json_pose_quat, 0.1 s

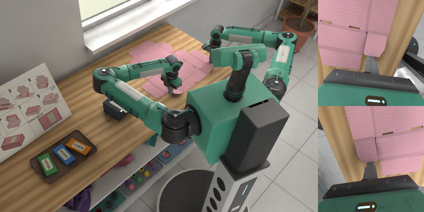R 602 -310 36, -2 3 -100, 93 36 -1, 0. L 468 39 36, 2 -4 -100, -93 -36 0, 0. Base. Camera -606 701 1293, 59 -33 -74, -43 -90 5
{"right": {"position": [0.602, -0.310, 0.036], "rotation": [0.017, -0.565, -0.825, -0.004], "gripper": 0.000}, "left": {"position": [0.468, 0.039, 0.036], "rotation": [0.012, 0.825, -0.564, 0.019], "gripper": 0.000}, "base": [0.000, 0.000, 0.000]}

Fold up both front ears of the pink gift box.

{"right": {"position": [0.601, -0.305, 0.034], "rotation": [0.025, -0.562, -0.826, -0.008]}, "left": {"position": [0.470, 0.036, 0.035], "rotation": [0.015, 0.825, -0.564, 0.027]}}
